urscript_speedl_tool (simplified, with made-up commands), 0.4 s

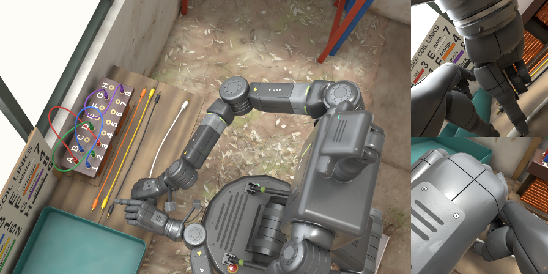R -45 1488 290, -6 93 -37, -99 0 15, 6, tips 15 32 125, 16 62 126, 6 44 75, -10 40 66, -22 39 60. L -82 1437 272, -73 67 12, 57 71 -41, 71, tips 15 12 123, 16 -103 125, 6 -44 74, -10 -40 66, -21 -39 59. Base. Camera 1509, 10 94 34, 99 -10 0

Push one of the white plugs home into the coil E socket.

right: speedl(in_tool([0.000, 0.000, 0.002, 0.00, 0.00, 0.00]), a=5)
right: rq_move(239)
right: set_thumb([0.000, 0.000, 0.000])
right: set_index([0.000, 0.000, 0.000])
right: set_middle([0.000, 0.000, 0.000])
right: set_ring([0.000, 0.000, 0.000])
right: set_little([0.000, 0.000, 0.000])
left: speedl(in_tool([0.009, 0.027, 0.024, 0.00, 0.00, 0.00]), a=5)
left: rq_move(67)
left: set_thumb([0.000, 0.000, 0.000])
left: set_index([0.000, 0.000, 0.000])
left: set_middle([0.000, 0.000, 0.000])
left: set_ring([0.000, 0.000, 0.000])
left: set_little([0.000, 0.000, 0.000])
set_base([0.000, 0.000, 0.000])
